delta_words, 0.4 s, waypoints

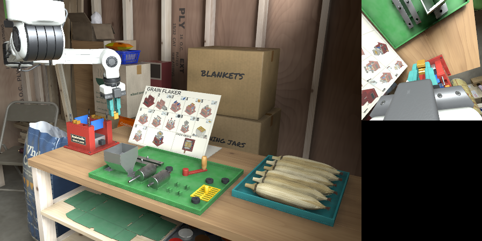R -275 342 1326, 1 99 13, -78 9 -62, 20. Base. Camera 544, 0 27 96, 100 -2 0

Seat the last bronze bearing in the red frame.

R left 132 up 6 away 60 tipaway 2 ccw 16 tipright 1 close 20 B500500500
